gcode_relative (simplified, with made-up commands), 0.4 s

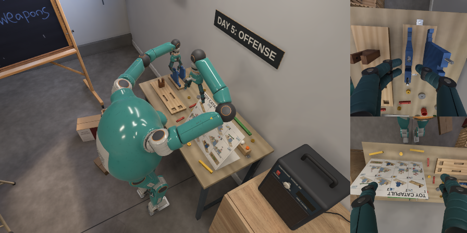R 366 -63 405, -1 0 -100, 0 100 0, 126, tips 0 -75 146, 12 74 147, -12 74 147. L 595 478 149, -1 1 -100, 99 -11 -1, 28, tips 0 23 146, 12 -22 147, -12 -22 147. Base. Camera -215 -740 1204, 36 55 -75, 83 -56 -1

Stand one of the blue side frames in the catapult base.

T2 G91 G1 X-0.5 Y0.3 Z-14.2 A0.0 B0.0 C0.0 S27.9
